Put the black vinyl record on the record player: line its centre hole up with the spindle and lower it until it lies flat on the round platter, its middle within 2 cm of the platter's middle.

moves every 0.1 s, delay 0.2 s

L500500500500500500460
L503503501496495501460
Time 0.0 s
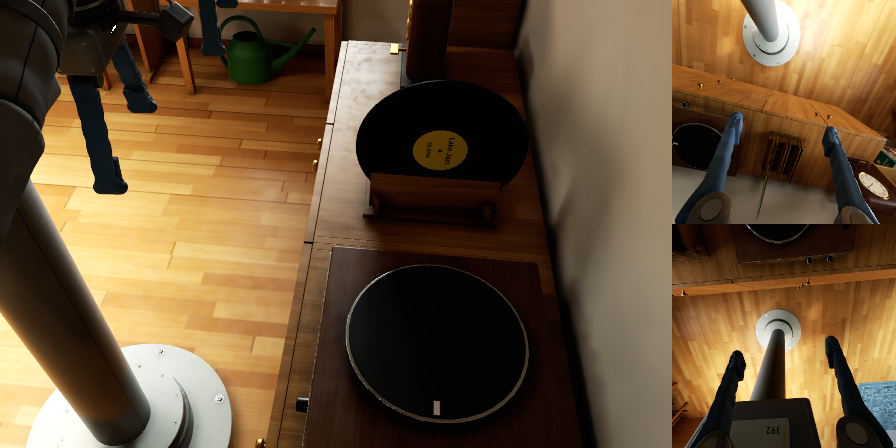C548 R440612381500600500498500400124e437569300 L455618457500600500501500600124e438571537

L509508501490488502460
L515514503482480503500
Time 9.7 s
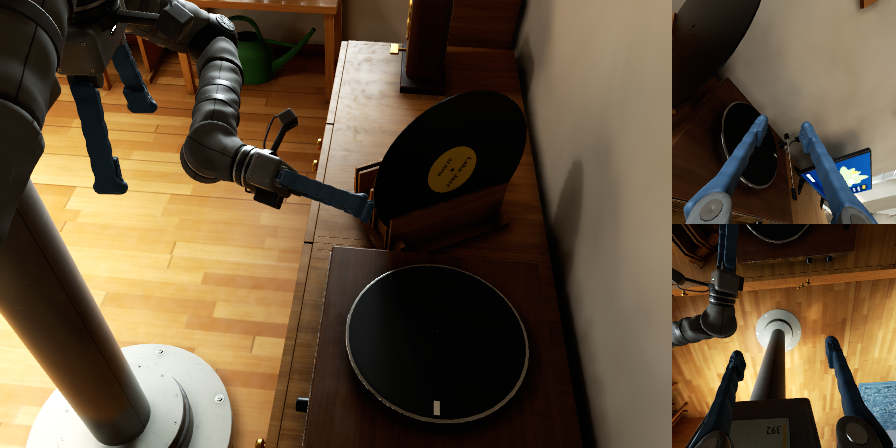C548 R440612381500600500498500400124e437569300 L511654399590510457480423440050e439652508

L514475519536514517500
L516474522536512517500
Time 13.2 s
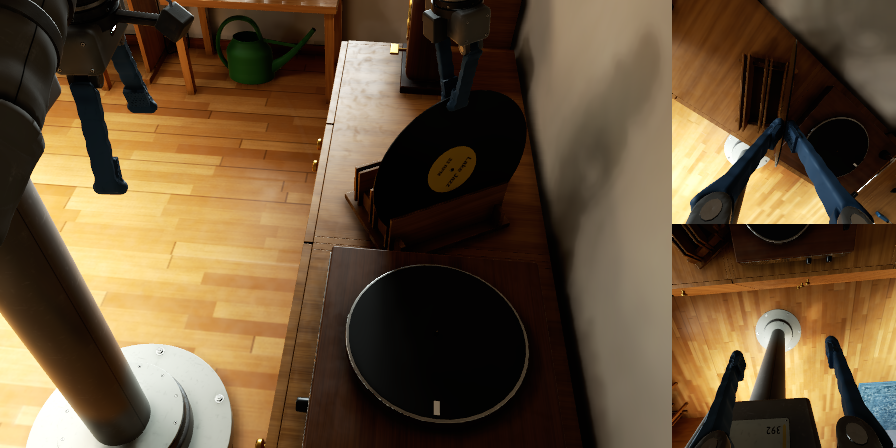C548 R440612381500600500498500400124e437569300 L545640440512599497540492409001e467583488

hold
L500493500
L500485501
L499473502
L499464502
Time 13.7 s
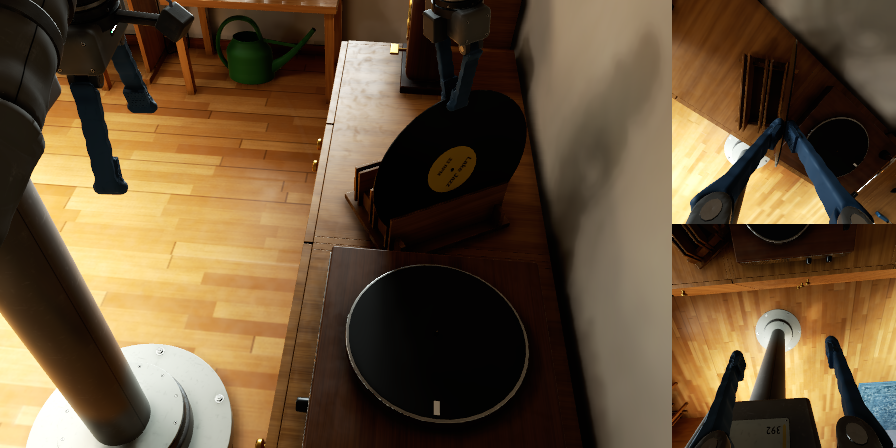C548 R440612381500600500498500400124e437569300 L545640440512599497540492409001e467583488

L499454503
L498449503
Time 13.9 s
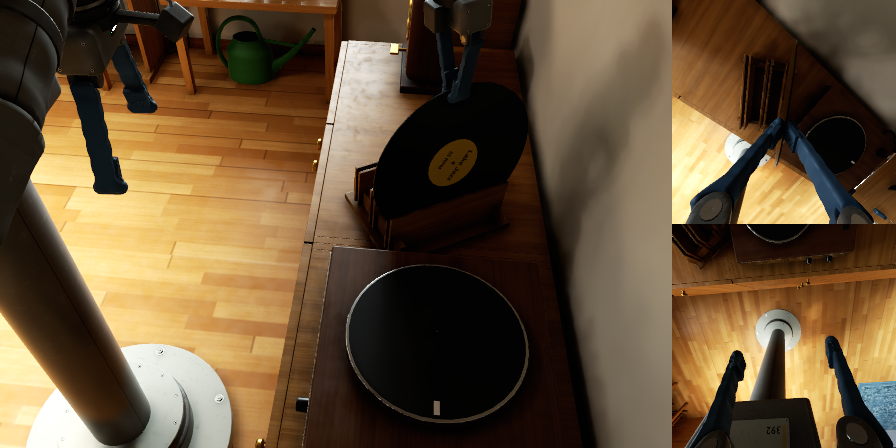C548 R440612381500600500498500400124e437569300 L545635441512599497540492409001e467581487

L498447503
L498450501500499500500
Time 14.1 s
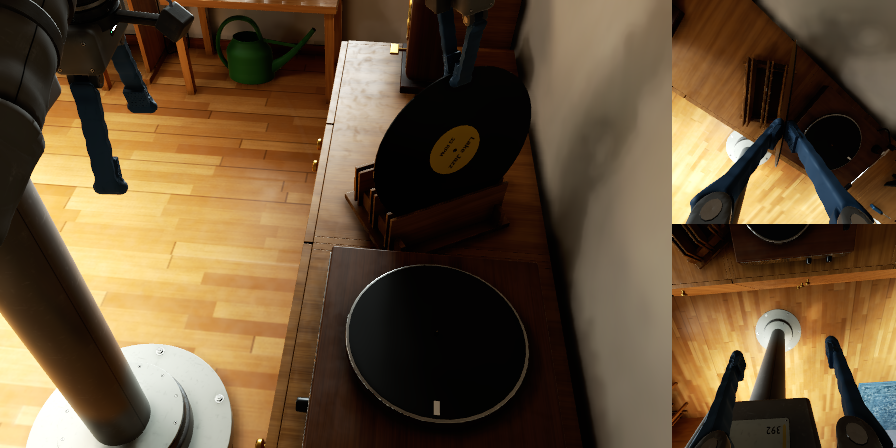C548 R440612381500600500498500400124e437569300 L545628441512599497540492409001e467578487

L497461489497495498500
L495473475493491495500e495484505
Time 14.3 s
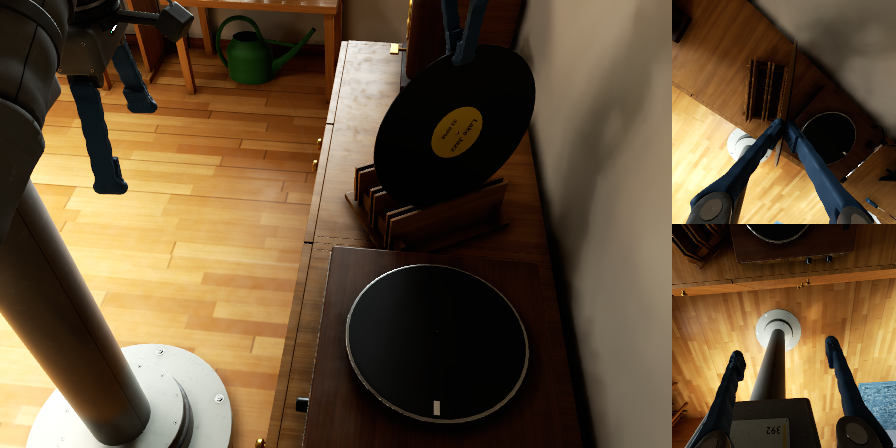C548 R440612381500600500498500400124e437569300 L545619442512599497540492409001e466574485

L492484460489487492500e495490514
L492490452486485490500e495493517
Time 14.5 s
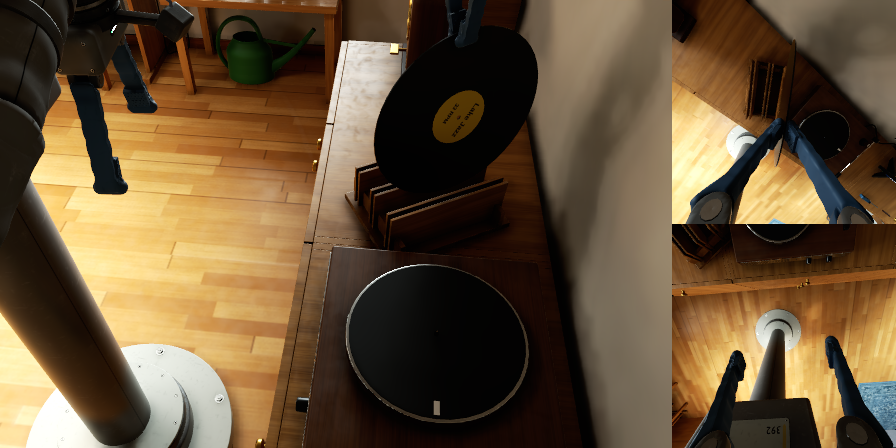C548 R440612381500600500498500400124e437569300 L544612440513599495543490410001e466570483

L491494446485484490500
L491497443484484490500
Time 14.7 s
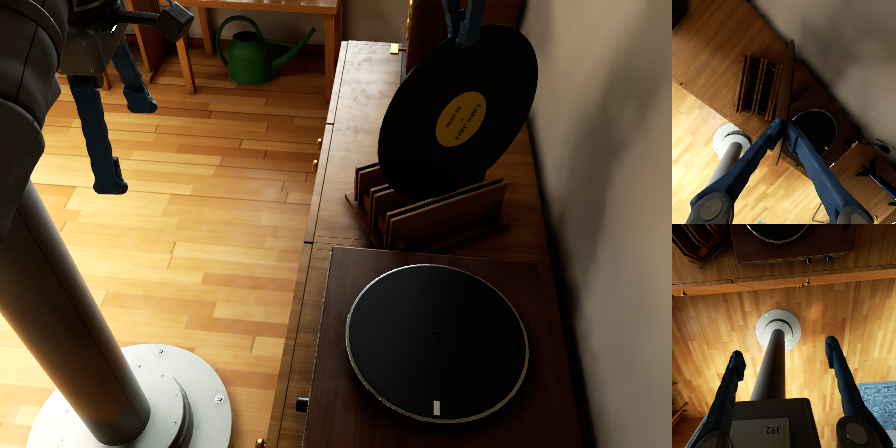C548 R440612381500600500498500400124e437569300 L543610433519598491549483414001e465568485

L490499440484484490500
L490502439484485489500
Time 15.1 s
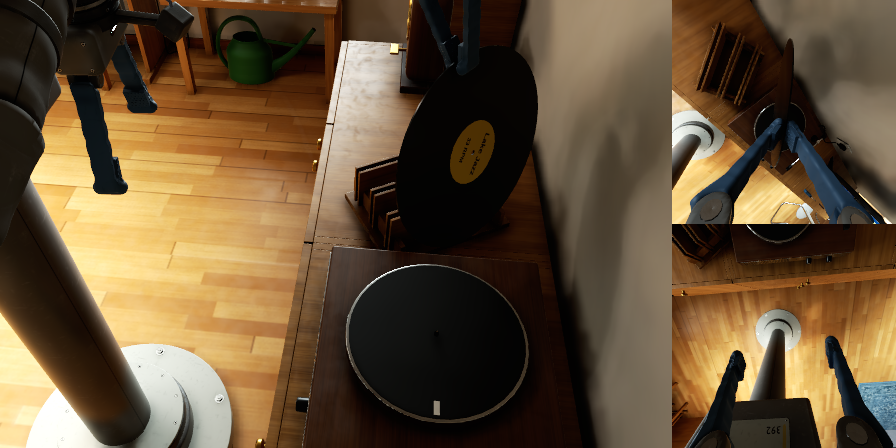C548 R440612381500600500498500400124e437569300 L540609415533592480560463429001e464567488

L489508438486488490500
L490510439486489490500
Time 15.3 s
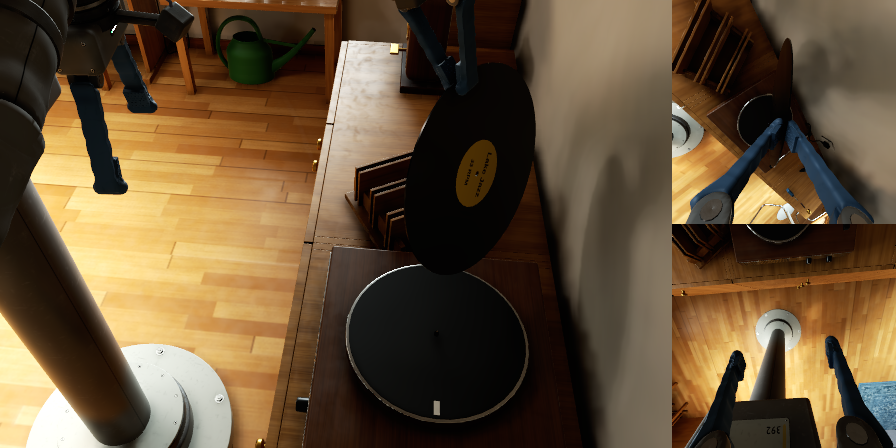C548 R440612381500600500498500400124e437569300 L538610404541588476563454438002e464568487

L490514440487490490500
L490517442487491490500
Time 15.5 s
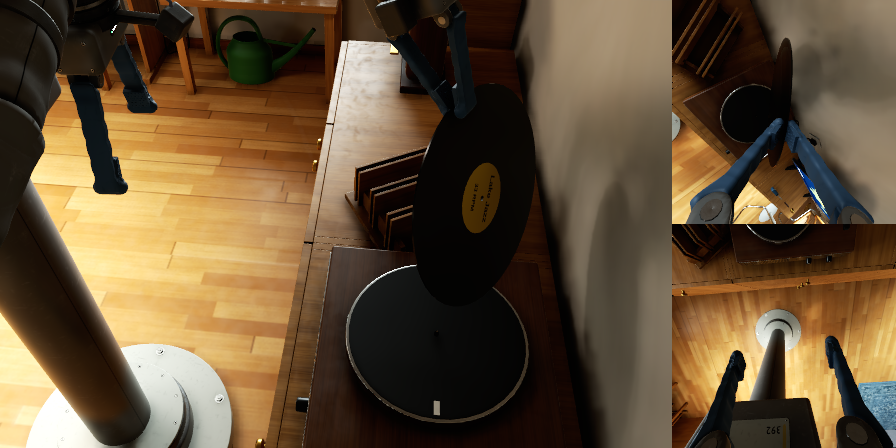C548 R440612381500600500498500400124e437569300 L537611394548583472565445447002e464568485

L491520448489492491500
L492520457491494493500
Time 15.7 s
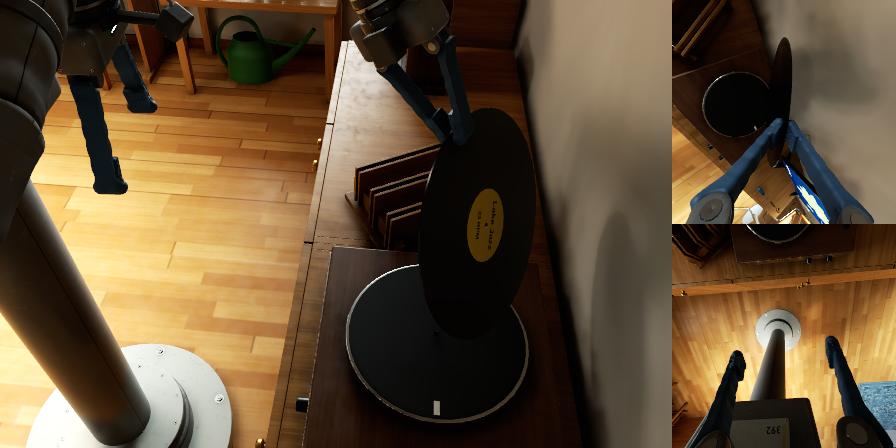C548 R440612381500600500498500400124e437569300 L535613384554579470564438455002e465568481

L494515472494496496500
hold
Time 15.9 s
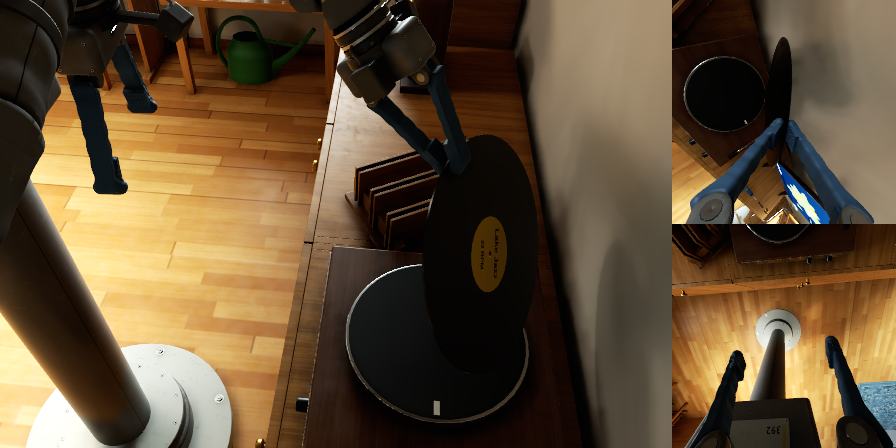C548 R440612381500600500498500400124e437569300 L534617375559574468563433462002e466570476

hold
hold
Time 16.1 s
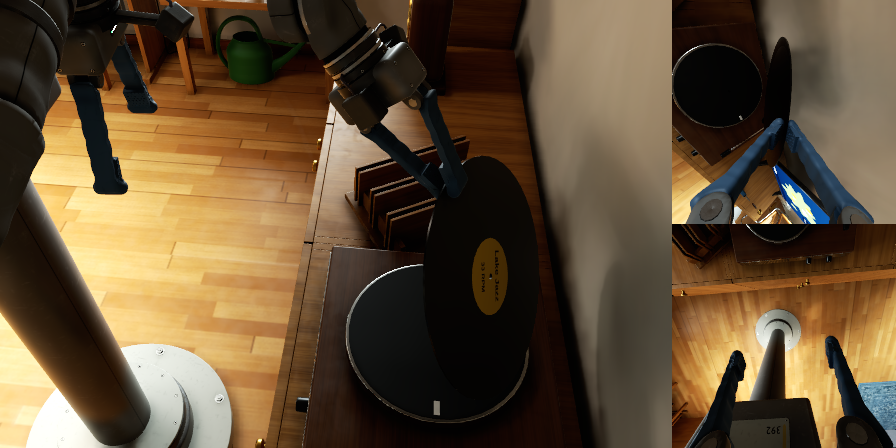C548 R440612381500600500498500400124e437569300 L533619371562571467562430465002e467572472

hold
L500515502496500492500
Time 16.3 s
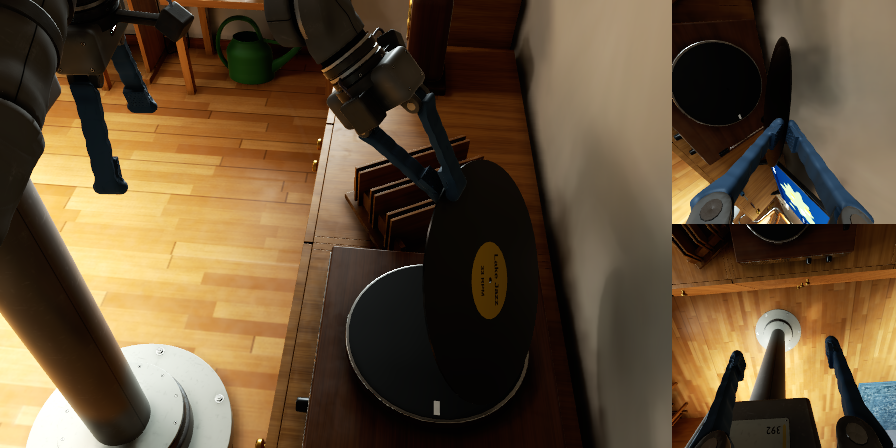C548 R440612381500600500498500400124e437569300 L533620370562571466562430466002e467572472

L497531504493500486500
L492548505492500485500
L486552507493500488500e505539520
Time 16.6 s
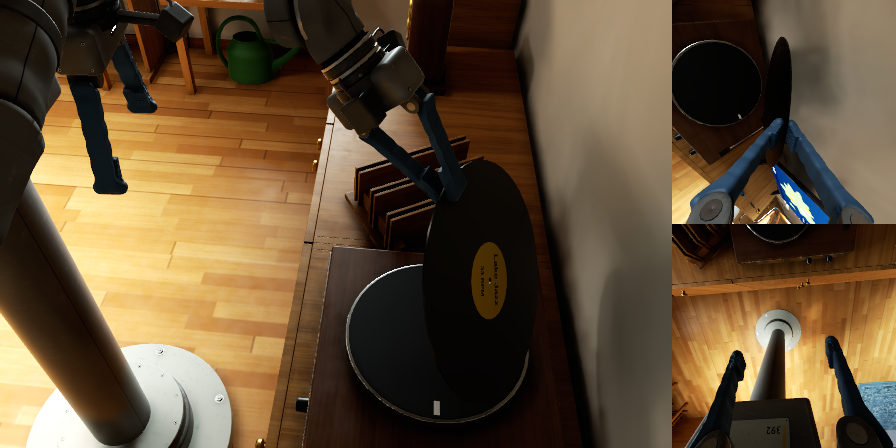C548 R440612381500600500498500400124e437569300 L533620370563570466561429466002e467573472

L477553511495501492500e503538520
L470551516496501493500
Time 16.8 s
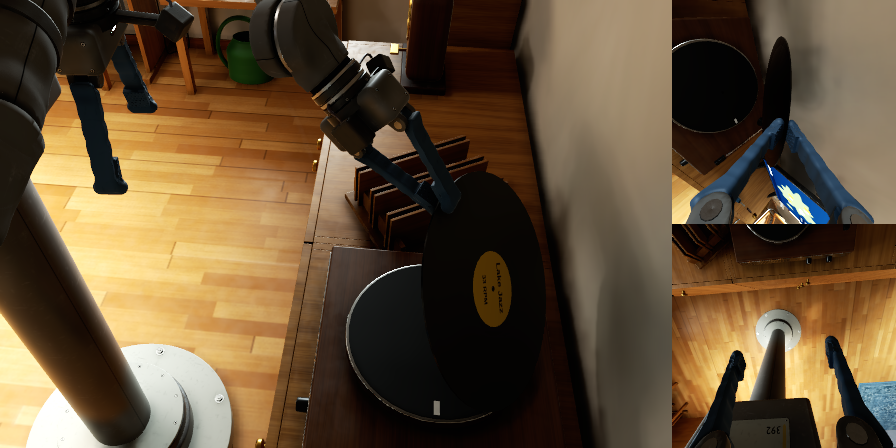C548 R440612381500600500498500400124e437569300 L532628371569562463554422470002e468578476

L466550519495500491500
L465550519493500488500
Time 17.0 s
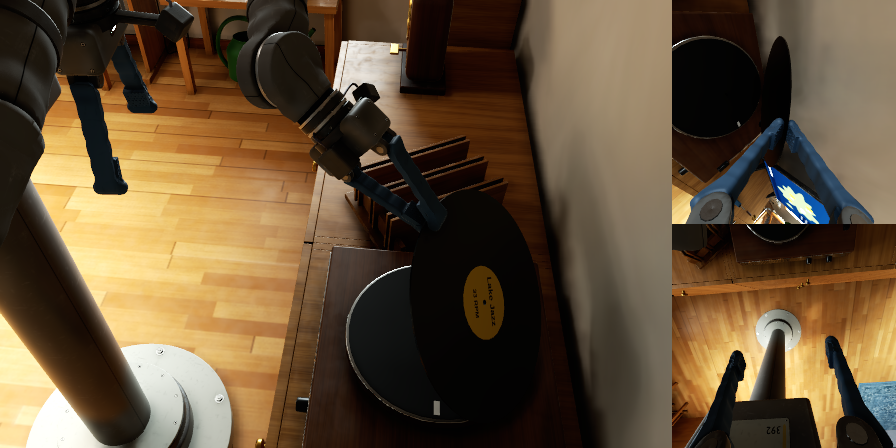C548 R440612381500600500498500400124e436569300 L529637373572557461550418472002e469585479

L468551517491500484500
L471552516489500481500e487574519
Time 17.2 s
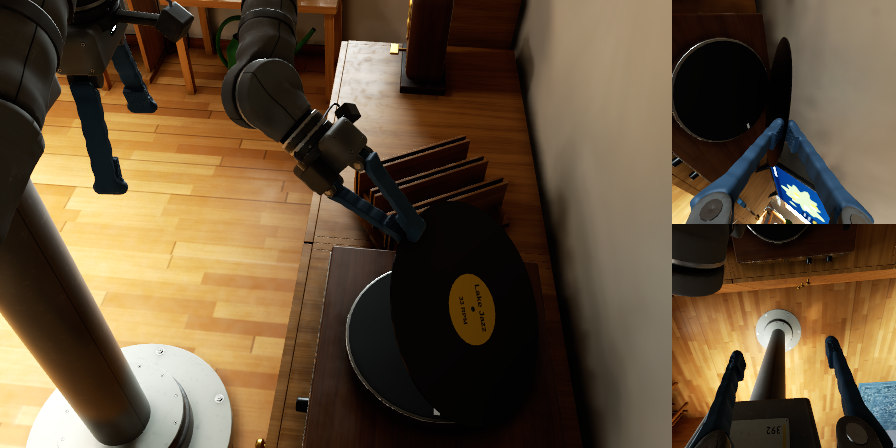C548 R440612381500600500498500400124e437569300 L524645376574553460547415474002e469592483

L474554514488500479500e482577513
L477554512488500478500e478575508
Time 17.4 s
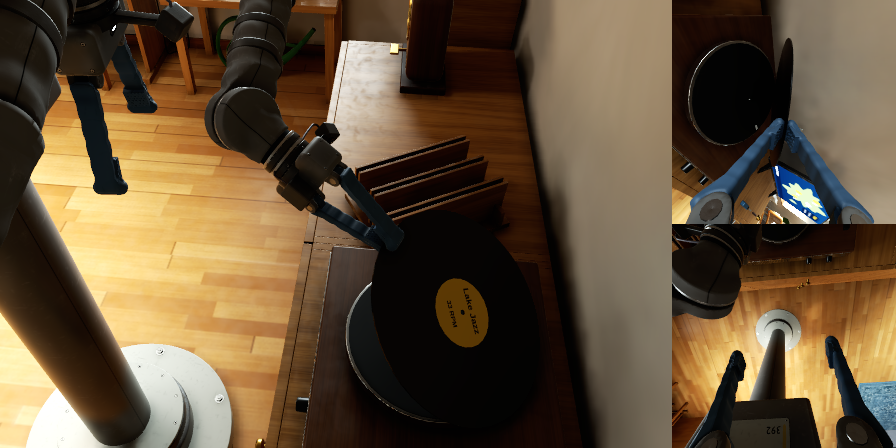C548 R440612381500600500498500400124e436569300 L518653379578545458540411478002e468602487

L482552508489501480500e477567502
L486546506491501483500e479555497
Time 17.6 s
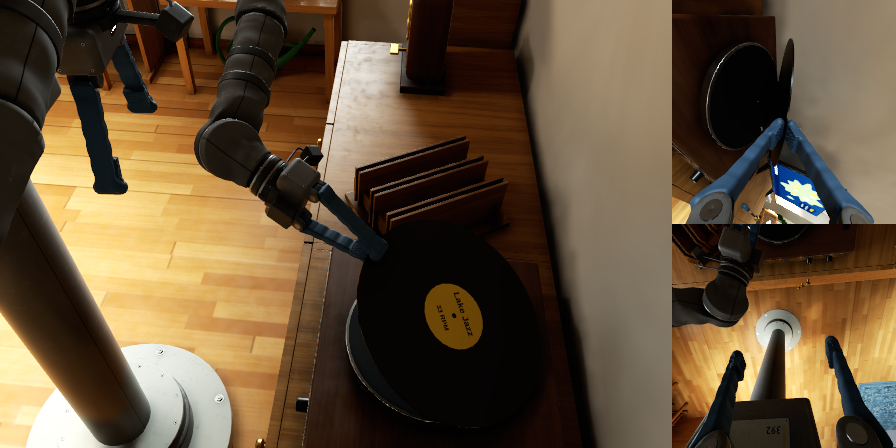C548 R440612381500600500498500400124e437569300 L514663382583534455530406484001e465615490

L491530503494501489500
L495515501
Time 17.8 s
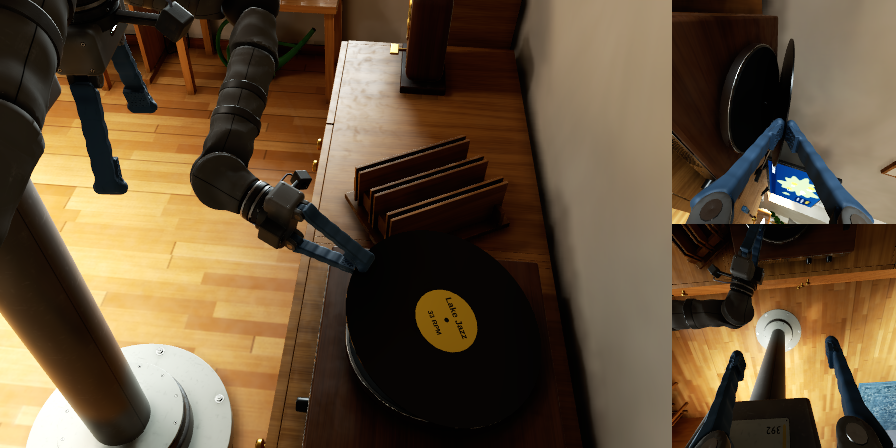C548 R440612381500600500498500400124e437569300 L511672383586521454518402490001e462627491

hold
hold
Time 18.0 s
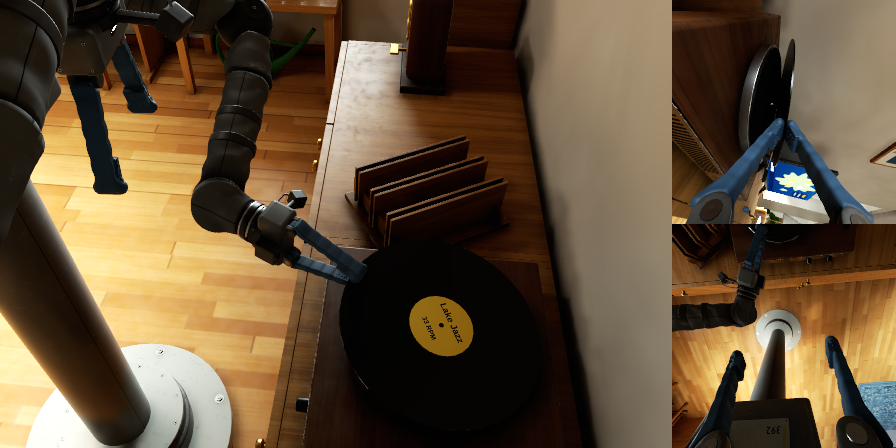C548 R440612381500600500498500400124e437569300 L509679384587511452510401494001e458634490

hold
hold
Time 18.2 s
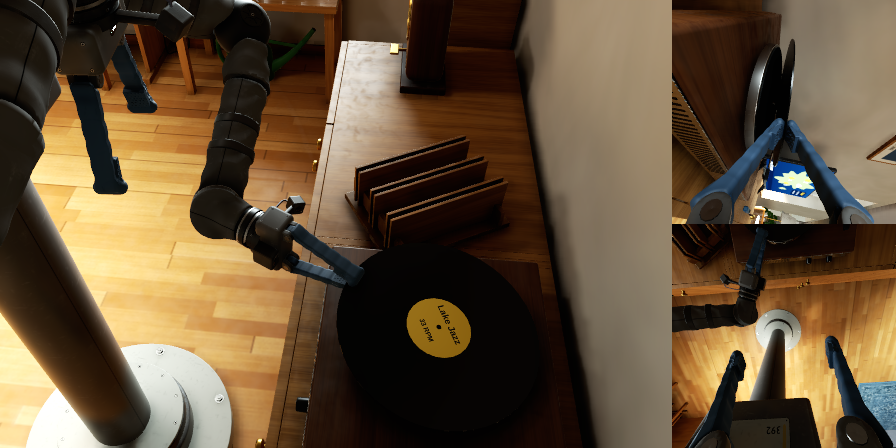C548 R440612381500600500498500400124e437569300 L508679384587510452509400495001e458636489

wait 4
L500505501501499501500
L500511501501499502500
L499516501501500503500
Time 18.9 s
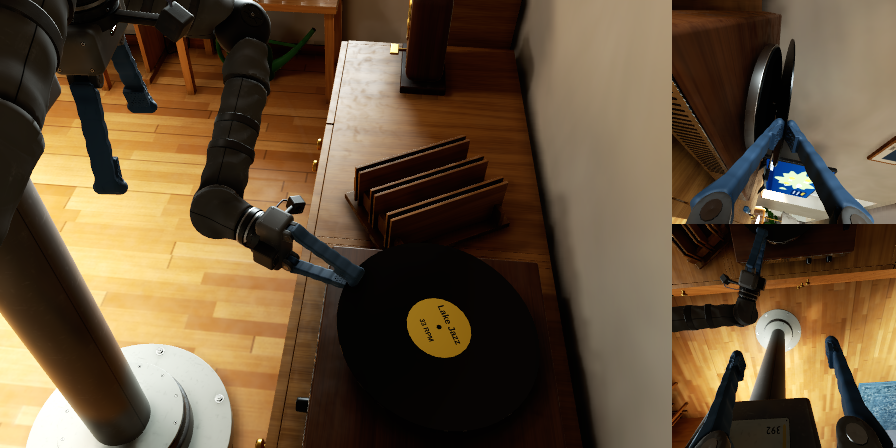C548 R440612381500600500498500400124e437569300 L508679384587510452509400495001e458635490

L499517501501500503500
L499516501502500503500
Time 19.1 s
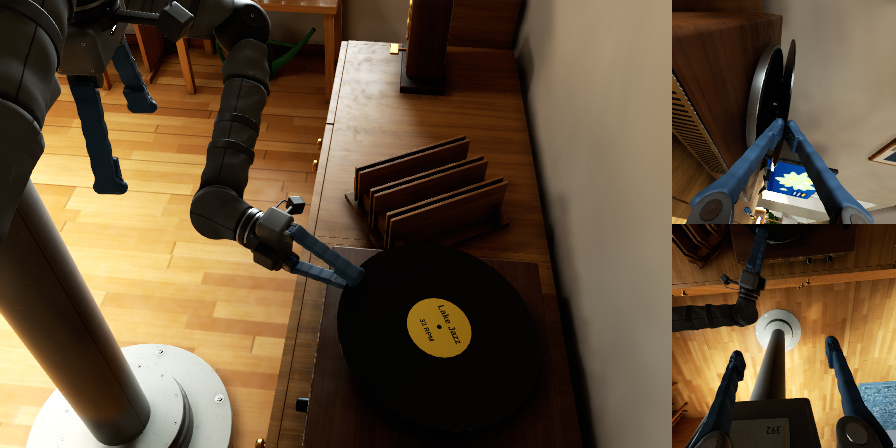C548 R440612381500600500498500400124e437569300 L508681384587511453509401495001e458636489

L499514501502500503500
L499512500502500503500
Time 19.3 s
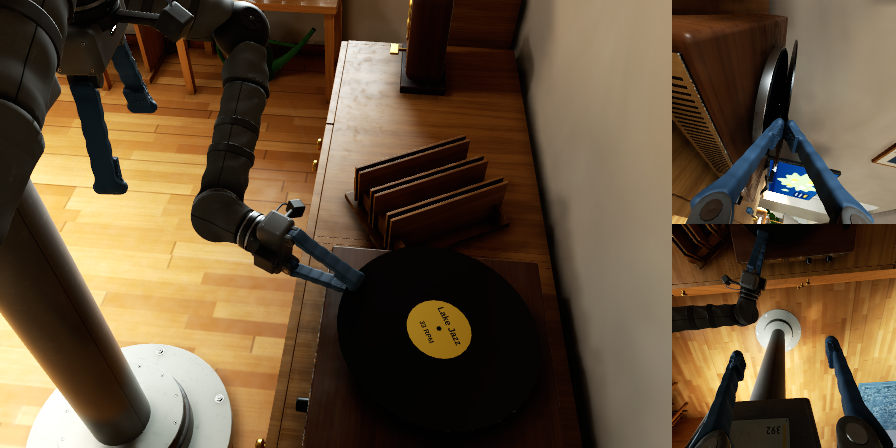C548 R440612381500600500498500400124e437569300 L508683384587512453511401494001e457637489

L499511500502500503500
L500510500502500503500e502498497
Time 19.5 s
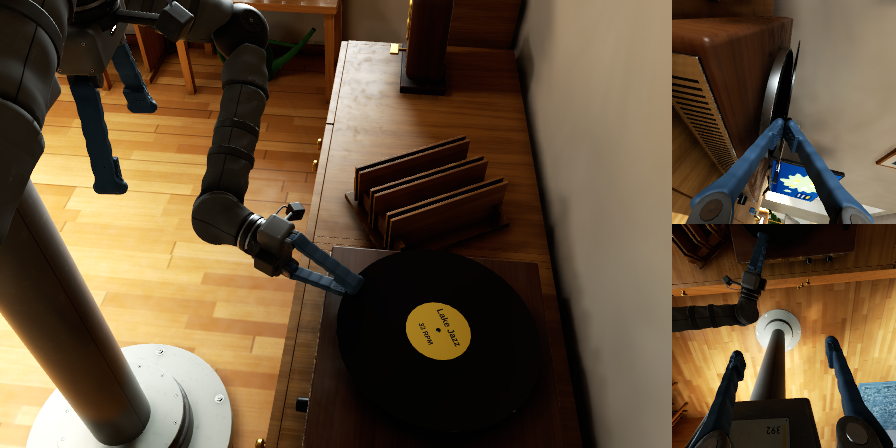C548 R440612381500600500498500400124e437569300 L508686384587514453513401493001e457638489

L500508500501500503500
L501505500
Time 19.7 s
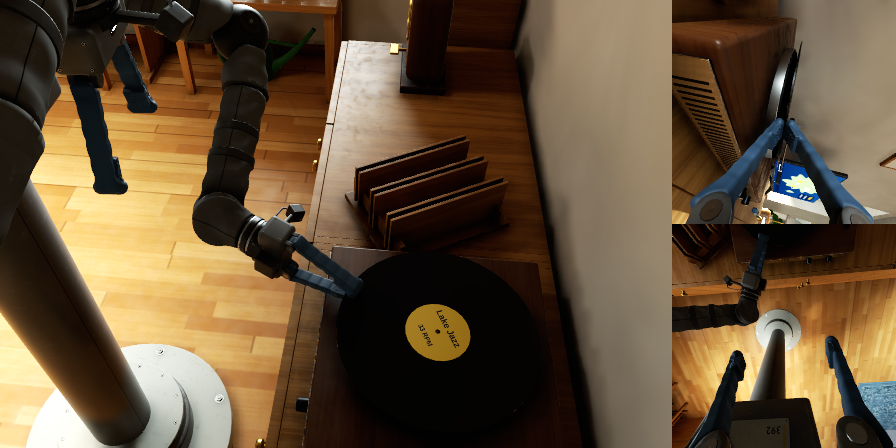C548 R440612381500600500498500400124e437569300 L508688385587516453514401492001e457638489

L501505500501500502500
hold
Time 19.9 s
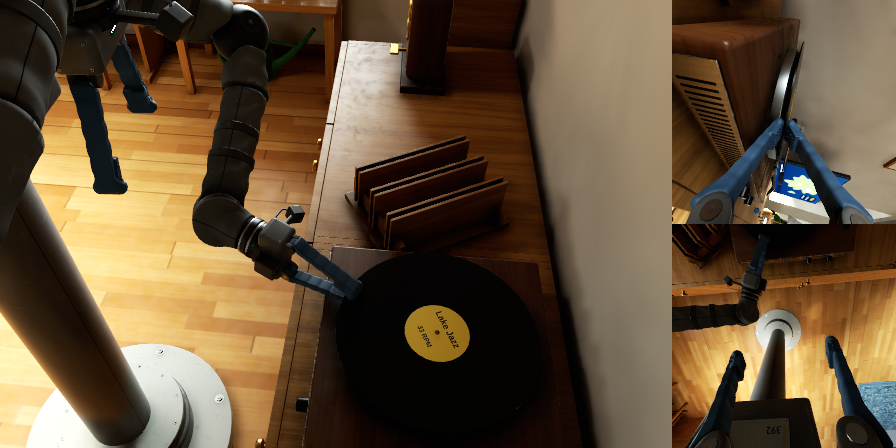C548 R440612381500600500498500400124e437569300 L508689385587518453515402491001e457638488

hold
hold
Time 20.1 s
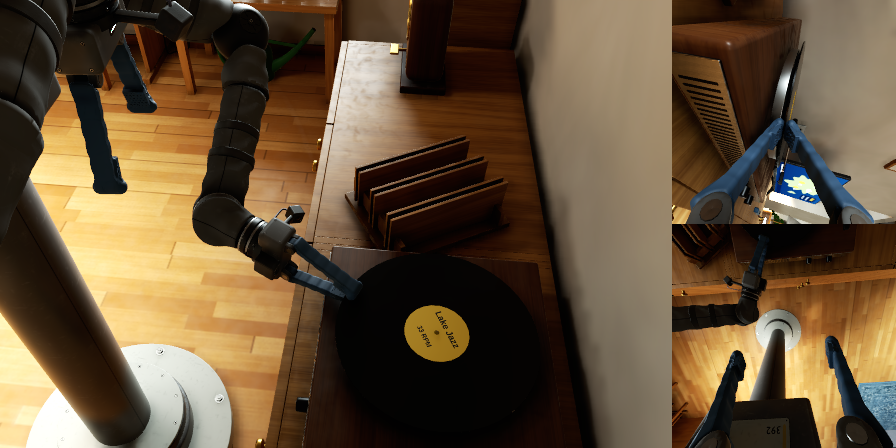C548 R440612381500600500498500400124e437569300 L508689385586518453516402491001e457637488

L501500499500500500510
L501500499500500500505
hold
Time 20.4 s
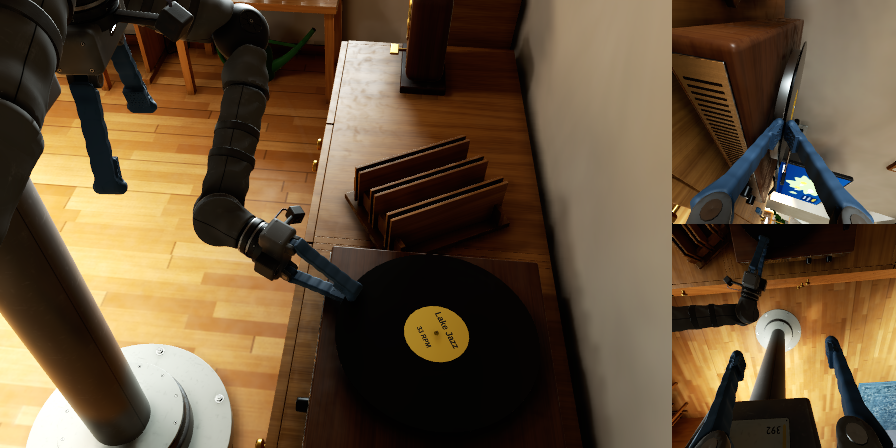C548 R440612381500600500498500400124e437569300 L508690385586519453517402491002e457637488

hold
L501501500
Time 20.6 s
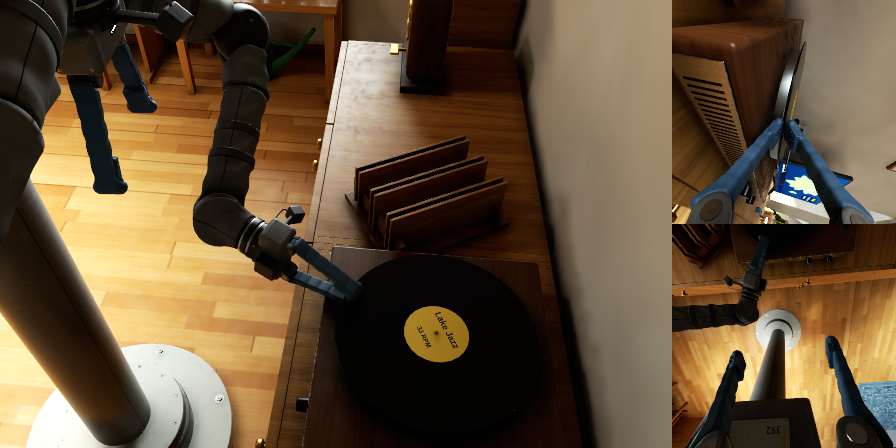C548 R440612381500600500498500400124e437569300 L508690385586519453517402491012e457637488

L496499503
L488497507
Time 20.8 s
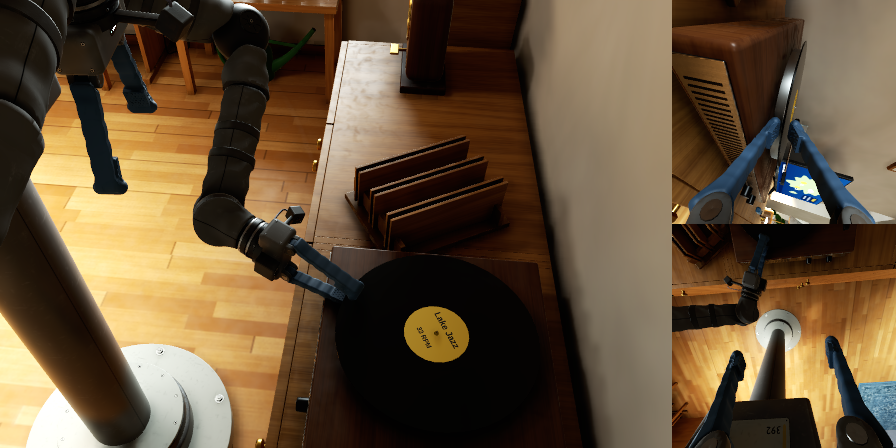C548 R440612381500600500498500400124e437569300 L508690385586520453517402491012e457637488

L477492514
L471485520501500500509e495499523
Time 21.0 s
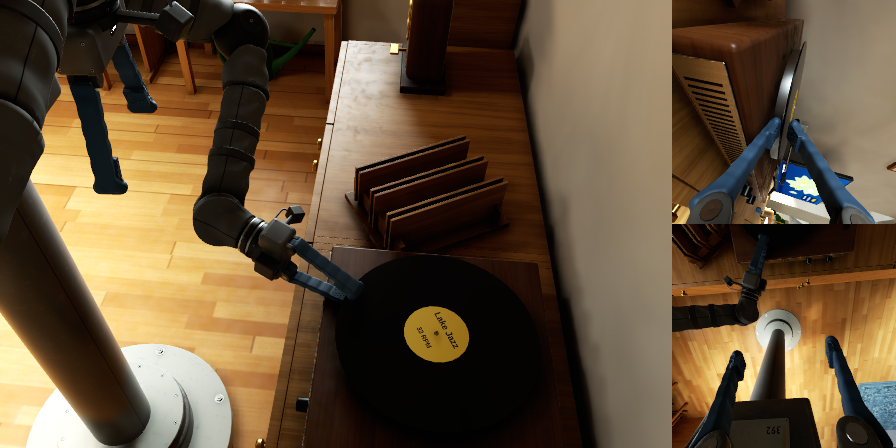C548 R440612381500600500498500400124e437569300 L507690385586519453517402491011e457637488

L475479523507500501500e500488524
L483478524514500503534e506477521
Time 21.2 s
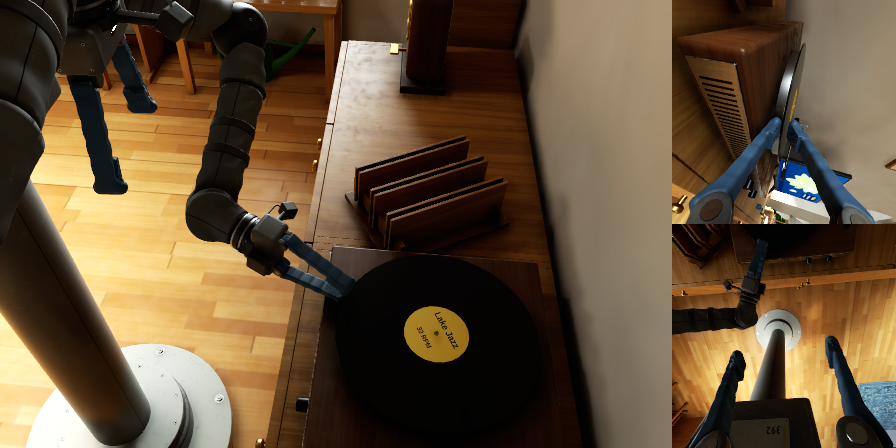C548 R440612381500600500498500400124e437569300 L503689387586520453517402490011e456638491

L494480524519500505500e510469518
L500484526522500506500e511465515
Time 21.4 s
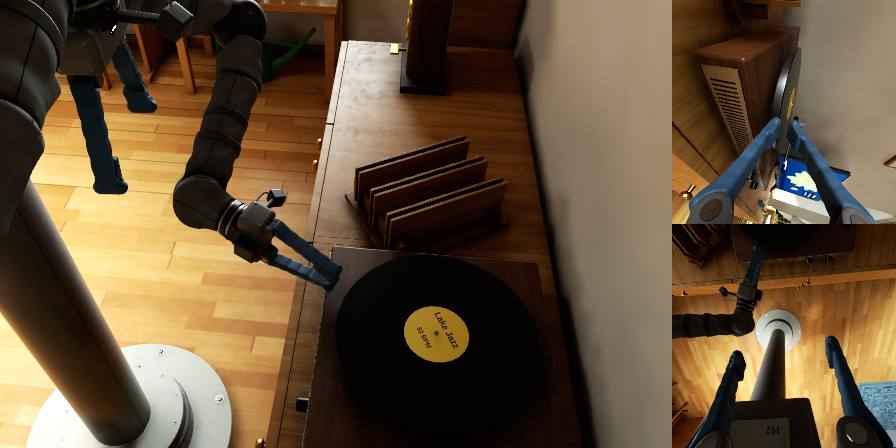C548 R440612381500600500498500400124e437569300 L499685391586522454518402487011e456637495

L505488528523500506500e510463514
L508490530523500506500e510462512
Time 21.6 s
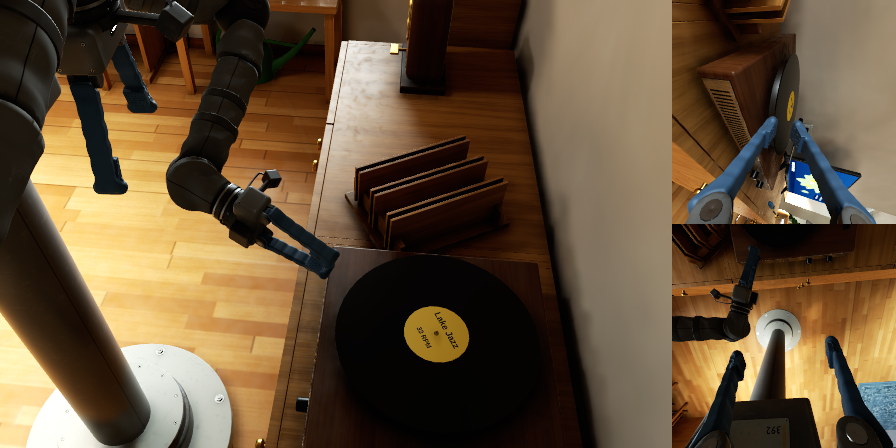C548 R440612381500600500498500400124e437569300 L498682395585530457521405476035e457632498

L510493531523500506500e509462511
L512494532523499507500e508462509
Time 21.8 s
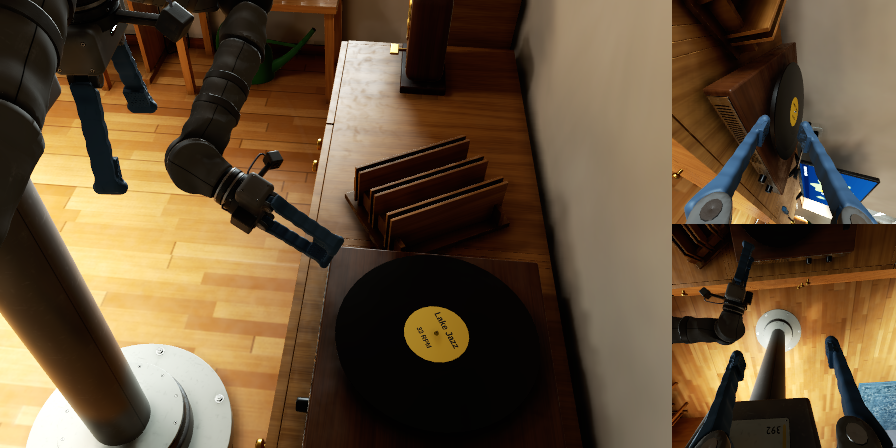C548 R440612381500600500498500400124e437569300 L499680400584538461524410464045e459626501

L513496533523499507500e507463507
L514496533523499507500e506464505
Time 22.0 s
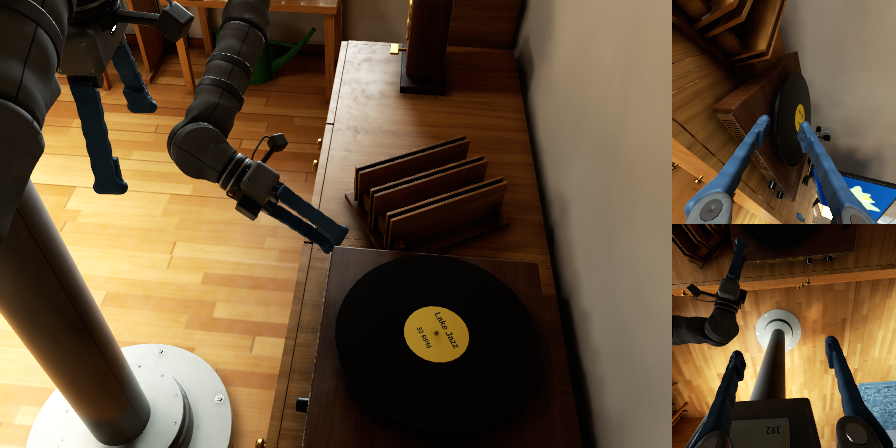C548 R440612381500600500498500400124e437569300 L500679405582545466527416453045e460620503

L514498533522500506500e505465503
L515498533522500506500
